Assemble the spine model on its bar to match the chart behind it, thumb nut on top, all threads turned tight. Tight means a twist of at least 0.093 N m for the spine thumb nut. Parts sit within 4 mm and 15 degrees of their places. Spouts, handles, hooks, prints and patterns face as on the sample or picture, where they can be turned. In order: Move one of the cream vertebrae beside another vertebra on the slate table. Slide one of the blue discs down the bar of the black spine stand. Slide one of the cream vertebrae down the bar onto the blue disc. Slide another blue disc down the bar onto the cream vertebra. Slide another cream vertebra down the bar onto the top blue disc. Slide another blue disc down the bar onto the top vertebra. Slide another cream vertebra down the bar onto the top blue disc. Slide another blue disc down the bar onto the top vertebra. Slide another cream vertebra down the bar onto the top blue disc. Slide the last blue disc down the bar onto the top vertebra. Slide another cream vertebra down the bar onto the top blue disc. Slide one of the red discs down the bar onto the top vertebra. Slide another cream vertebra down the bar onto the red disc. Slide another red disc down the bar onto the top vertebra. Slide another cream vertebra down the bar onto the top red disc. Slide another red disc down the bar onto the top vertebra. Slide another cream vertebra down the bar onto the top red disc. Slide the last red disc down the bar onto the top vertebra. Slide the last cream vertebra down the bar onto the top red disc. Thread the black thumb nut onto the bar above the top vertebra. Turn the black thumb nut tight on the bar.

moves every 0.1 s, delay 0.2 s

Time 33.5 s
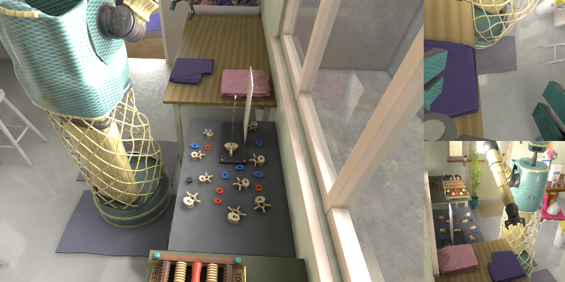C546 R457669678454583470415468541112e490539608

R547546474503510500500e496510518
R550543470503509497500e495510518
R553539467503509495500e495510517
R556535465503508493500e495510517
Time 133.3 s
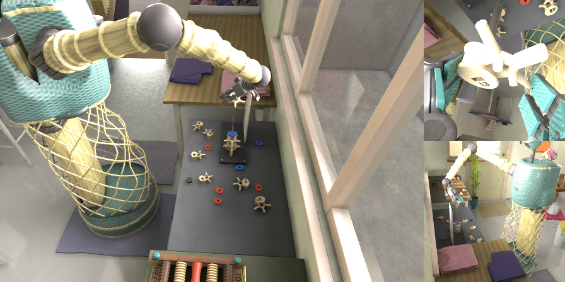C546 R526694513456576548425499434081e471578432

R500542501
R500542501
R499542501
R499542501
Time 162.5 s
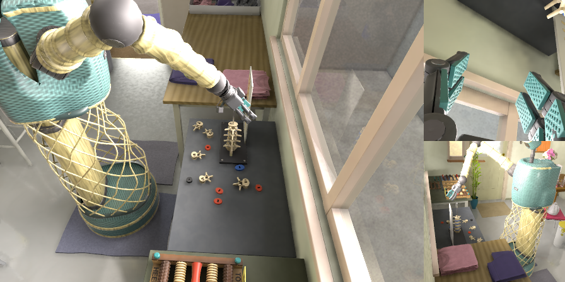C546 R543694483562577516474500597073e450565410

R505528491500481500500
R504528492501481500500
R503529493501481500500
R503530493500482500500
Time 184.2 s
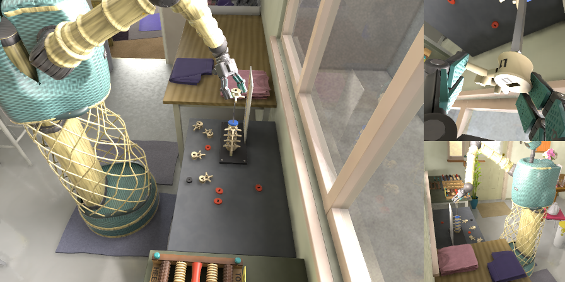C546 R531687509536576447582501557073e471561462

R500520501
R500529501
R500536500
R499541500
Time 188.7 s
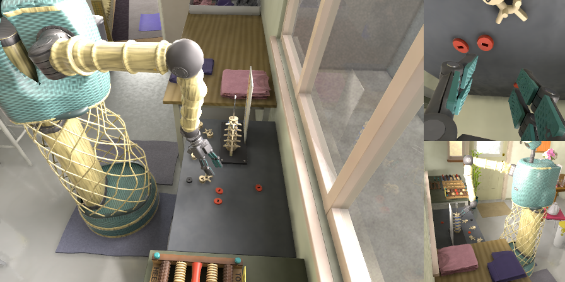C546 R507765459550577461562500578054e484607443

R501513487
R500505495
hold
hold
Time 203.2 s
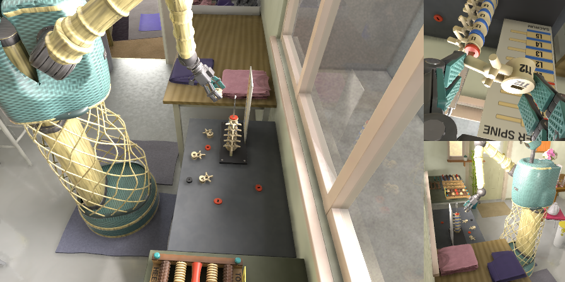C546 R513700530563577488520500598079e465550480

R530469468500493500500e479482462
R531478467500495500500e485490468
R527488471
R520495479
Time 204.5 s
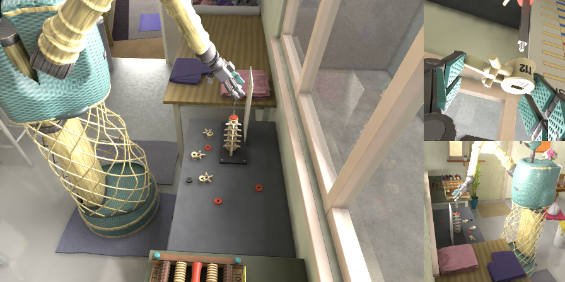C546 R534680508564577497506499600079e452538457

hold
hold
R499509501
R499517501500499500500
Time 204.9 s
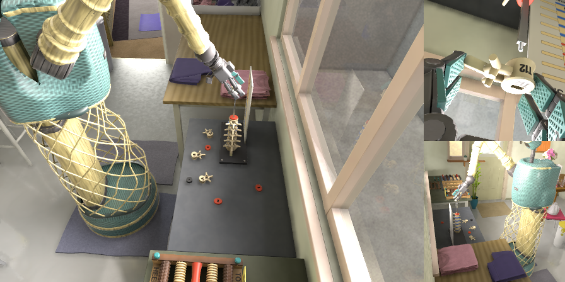C546 R533680508564577497505499600079e452538457

R500518501
R500515500
R499512500
R499512500
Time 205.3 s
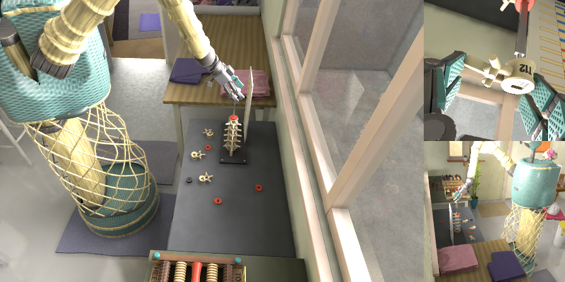C546 R533686509564577498504499600079e456542456

R499515500e510515494
R500521500
R500530500
R500537501
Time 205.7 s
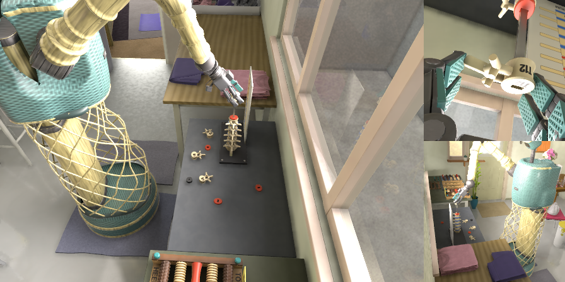C546 R533692509564577498504500600079e460547455

R500541501e523536495
R500540501e522537495
R499534500
R499527500
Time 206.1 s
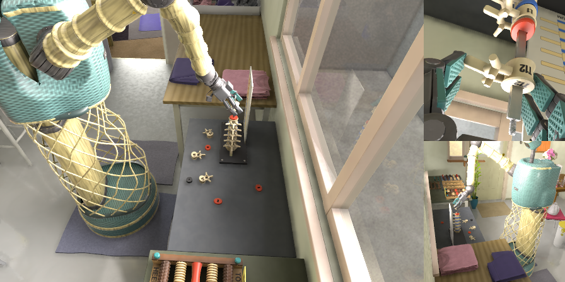C546 R533707509564577497504500600079e469560454

R499518501
R499510501
R499504501
hold
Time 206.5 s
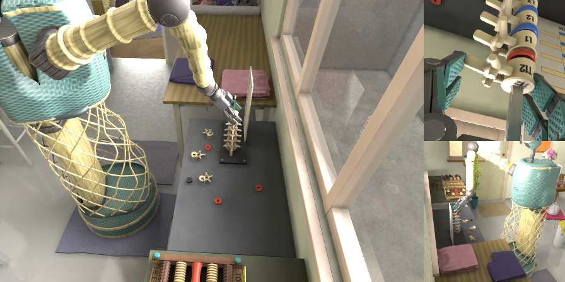C546 R533719508564577498504499600079e475571453

R500501500
hold
R500501500500500501515
hold
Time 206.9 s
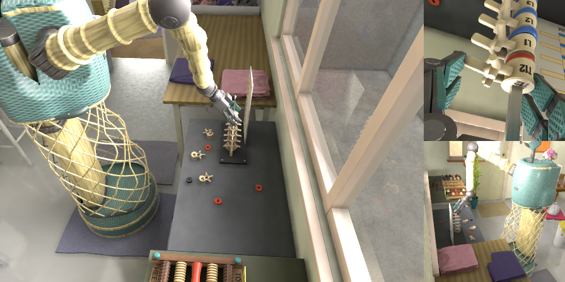C546 R533720509564577498504499600079e475572453

hold
hold
R498498501
R491489501
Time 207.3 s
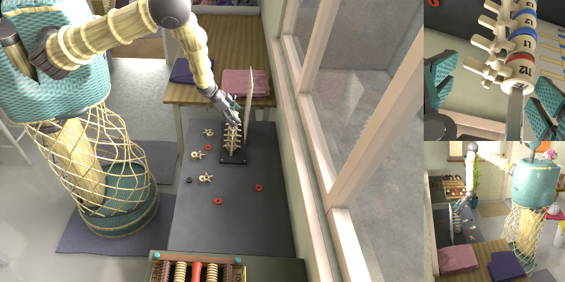C546 R533720508563577498504499600094e475572453

R483478501
R476470501e484475492
R473469500
R478475494
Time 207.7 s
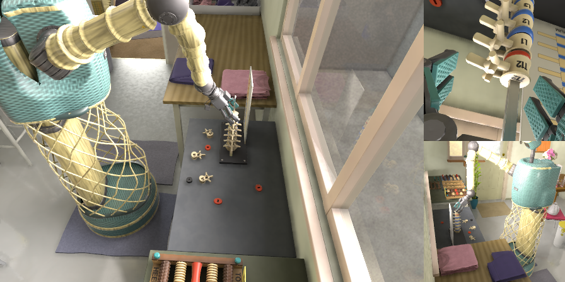C546 R530716509563577498504499600094e473568453

R484485486500500500460
R488497475500500500460
R490505465500501500460
R491515458e494514462
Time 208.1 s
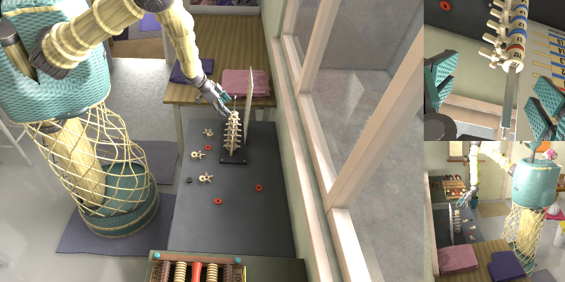C546 R520705506564577498504499600093e466558447

R493522455499502500500e496521460
R494527456
R494530458500502500500
R494532459500502500500
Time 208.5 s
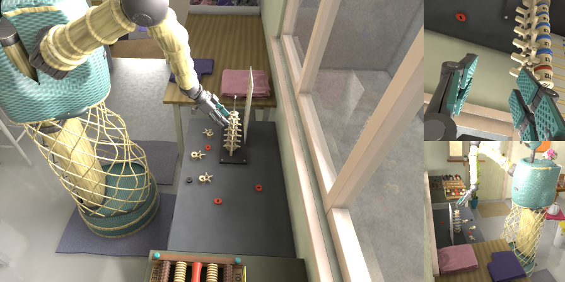C546 R516711489564577497506499600053e463563432

R493534461500502500500
R493535463500502499500e497534468
R492537464499502500500e496536469
R492539465499502500500e496536472
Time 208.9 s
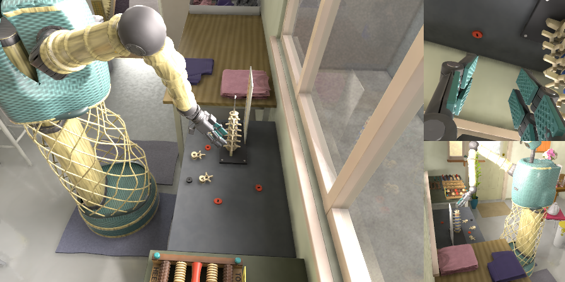C546 R514725471563577496508499600053e462576417

R492539467500502500500
R491540469500502500500
R491540470500502500500
R492541471500502499500
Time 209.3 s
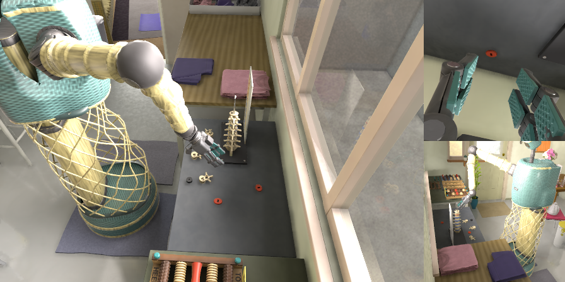C546 R511742456563577494511499599053e460591405

R492542471500502499500e495538483
R492541472500502500500e494535484
R493537475e494532487
R494529480500501500500
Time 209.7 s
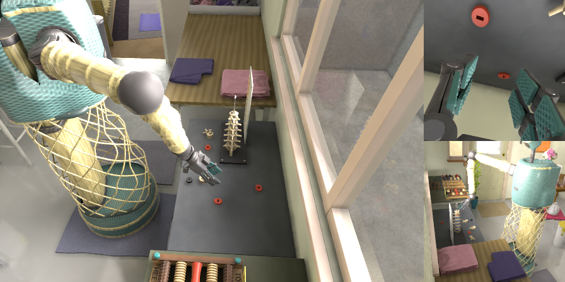C546 R508757445564577492514499599053e459607397

R496520485
R498509492
R499502498
hold
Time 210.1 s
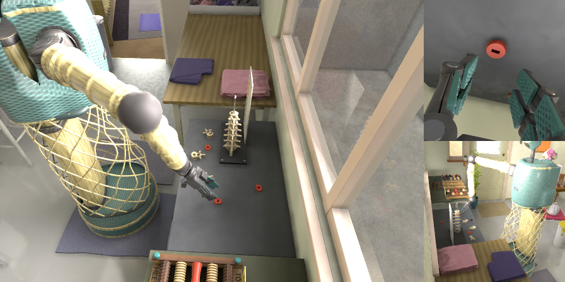C546 R505772434563577490516499599053e457618393

hold
hold
hold
R506508500
R513516499
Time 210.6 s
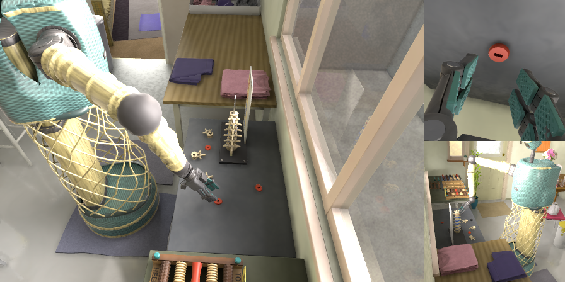C546 R505774433563577490516499599053e456619393

R516519498
R515517498
R512514499
R509510500500500500474
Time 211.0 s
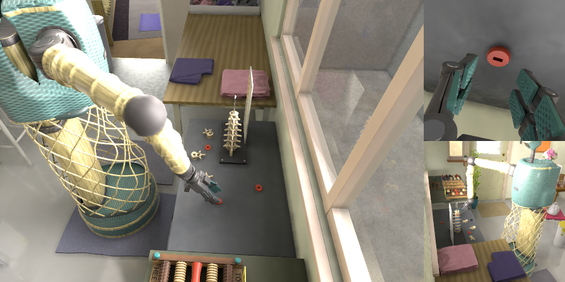C546 R509779433563577490516499599053e459623396

R504506500
R502501500
hold
R500500500
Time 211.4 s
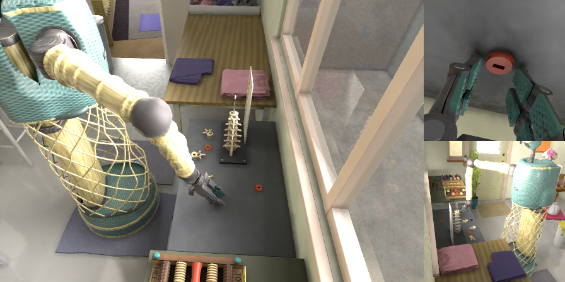C546 R514785432563577490516499599033e462627399

hold
hold
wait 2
R500487504e497491497
R501474508e496481496
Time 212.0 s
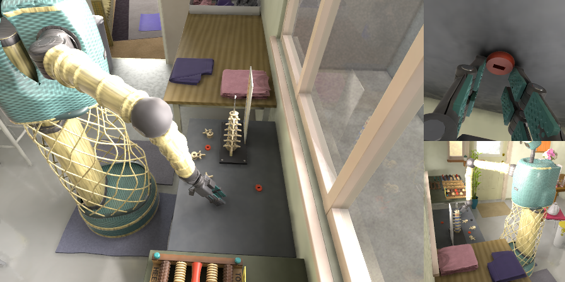C546 R514785432563577490516499599032e462627399

R502463516
R503457524
R505453529500499500500
R507454530e504462513
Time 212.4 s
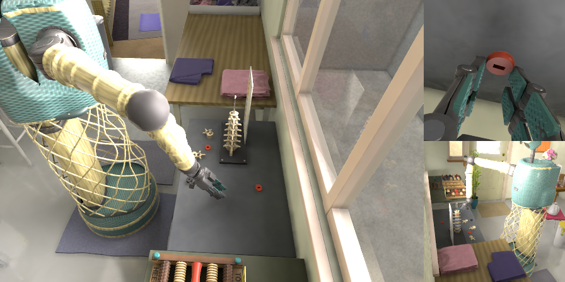C546 R514773437563577491516499599032e461620398

R507455531499499500500e504463515
R508455532499499500500e505462519
R509455532500498500500
R510455531
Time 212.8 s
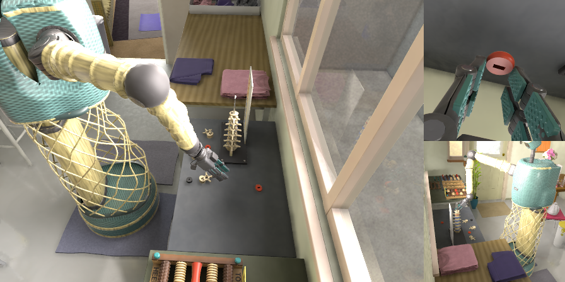C546 R517753449563577491514499599032e462603403

R510455530500499500500
R511455530
R512455530500499500500e498460525
R512455529500498500500e495460524
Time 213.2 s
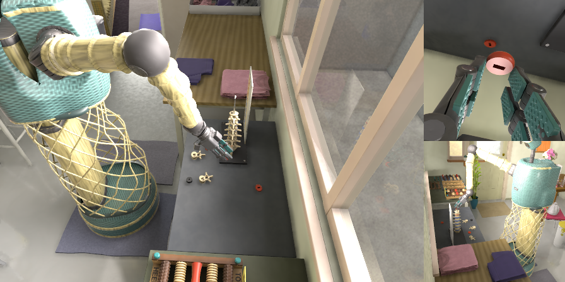C546 R520736461563577493512499599032e463586413

R511454528e493459527
R511454528499499500500e491459529
R511454529499498500500e490459531
R511454529e488459533
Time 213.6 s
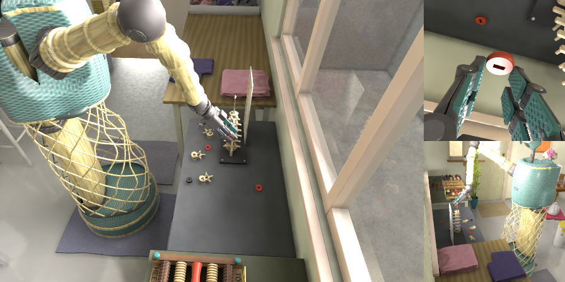C546 R526714474563577494510499599032e462568424

R510455530500499500500e487460536
R509457532500499500500e486462539
R509459536500498500500e486464542
R507464540
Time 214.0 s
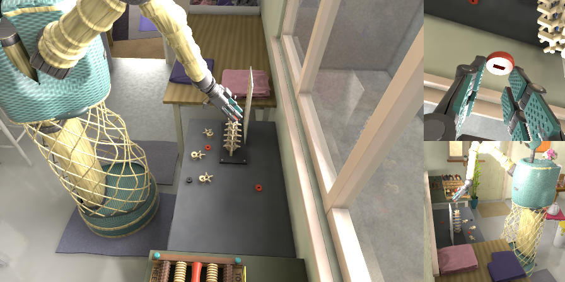C546 R530695487564577495508500600032e456550438

R504471544500499500500
R502480545500499500500
R501490538
R500497528e502499520
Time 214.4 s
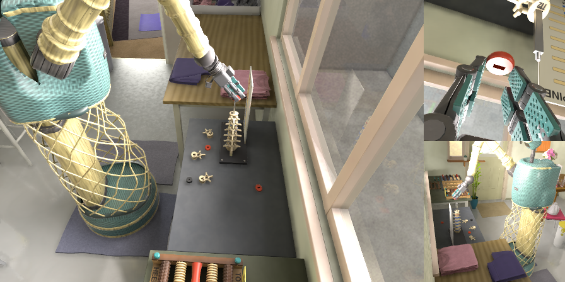C546 R533682502564577496506500600032e451536458

R500500514e503502506
Re501501500
hold
hold
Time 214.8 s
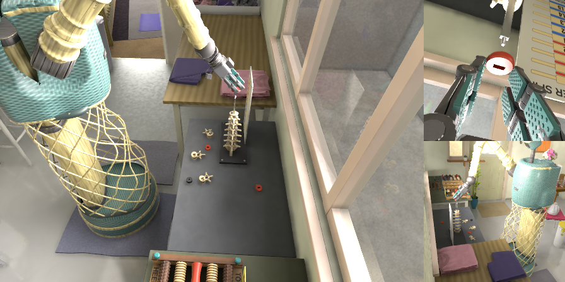C546 R533679514564577496506500600032e451534469

R500509501
R500518501500499500500
R500520500
R500515500
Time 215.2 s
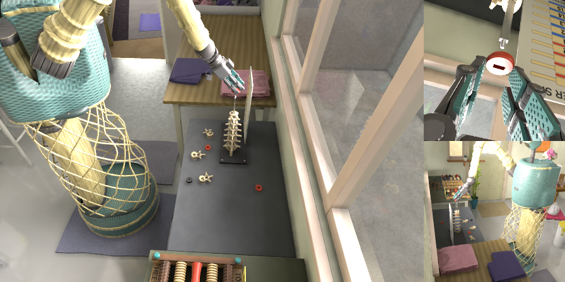C546 R533680514564577497506500600032e452535468

R499513500
R499513501
R500518501
R500524500
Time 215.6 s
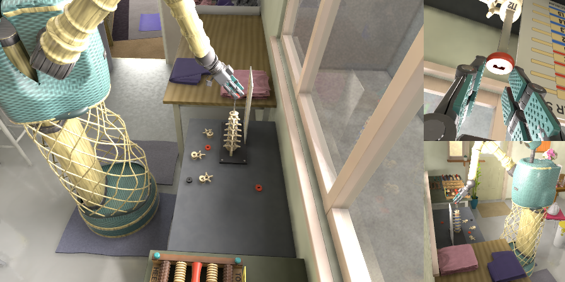C546 R533689514564577497505500600032e457541467

R500533500
R500539500501500500500e525536491
R500538500e523535493
R500531501e518528496
